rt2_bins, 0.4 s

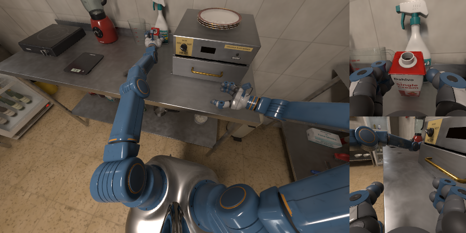R 457 -98 88, 33 92 -21, 94 -34 0, 85, tips 0 -55 116, 15 53 117, -15 53 117. L 865 363 105, 97 20 11, 20 -98 -2, 48, tips 0 37 116, 16 -34 117, -15 -33 117. Camera 47 17 494, 51 13 -85, 25 -97 0

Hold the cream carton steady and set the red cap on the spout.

0 128 128 128 128 128 128 64 128 128 128 128 128 128 128 128 128 128 128 128 128 130 128 182 128 128 128 128 128 128 128 128 128
